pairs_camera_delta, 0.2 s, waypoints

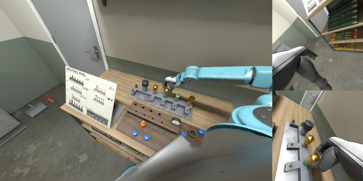R 225 -7 656, 0 70 71, -36 -66 66, 25, tips 15 27 124, 23 68 125, 6 67 125. L -398 612 354, 0 70 71, 50 62 -61, 96, tips 15 12 123, 21 -106 124, 4 -106 125. Base. Head -30 46. Camera 1435, 0 -70 -71

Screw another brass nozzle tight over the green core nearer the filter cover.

R: position x=+0 y=+1 z=+1 rotation rx=+0.0 ry=+15.8 rz=+16.1 grip=-15 thumb thumb_x=+1 thumb_y=+20 thumb_z=-6 index index_x=-1 index_y=-11 index_z=-3 middle middle_x=+0 middle_y=-11 middle_z=-4 | L: position x=+0 y=+0 z=+0 | base forward=+0 left=+0 turn_left=+0.0
